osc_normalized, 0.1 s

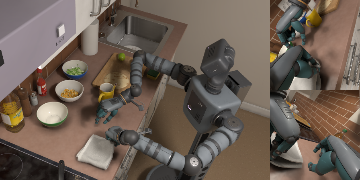R 545 -135 98, 49 7 -87, 86 12 50, 21, tips 15 22 124, 15 72 126, 6 43 74, -10 40 66, -21 40 60. L 510 -31 49, 7 -8 -99, -6 99 -8, 0, tips 15 -39 125, 16 -54 126, 6 -44 64, -10 -41 57, -21 -40 52. Camera 868 664 1116, -38 -63 -68, -90 41 12

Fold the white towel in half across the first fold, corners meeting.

[0.000, 0.000, 0.000, 0.000, 0.000, 0.000, 0.57, 0.000, 0.000, 0.000, 0.000, 0.000, 0.000, 0.000, 0.000, 0.000, 0.000, 0.000, 0.000, 0.000, 0.000, 0.000, 0.017, 0.007, 0.031, -0.085, 0.021, 0.055, 1.00, 0.000, 0.000, 0.000, 0.000, 0.000, 0.000, 0.000, 0.000, 0.000, 0.000, 0.000, 0.000, 0.000, 0.000, 0.000]
